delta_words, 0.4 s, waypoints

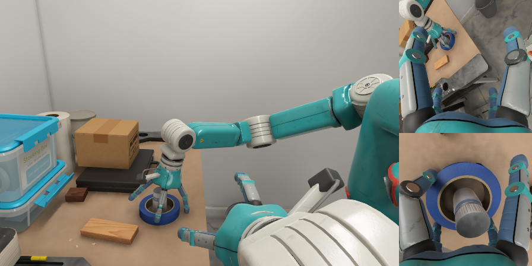R -84 454 612, -21 98 0, -1 0 100, 103, tips 0 -58 124, 81 0 120, 0 58 124, -75 0 122. L 67 240 267, -2 59 81, 100 0 2, 126, tips 0 73 123, 73 0 123, 0 -73 123, -73 0 123. Camera 480, 2 36 93, 100 -6 0

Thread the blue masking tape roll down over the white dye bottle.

R down 1 tipaway 0 open 1t500499500i500500500m500501500r500500500 L right 0
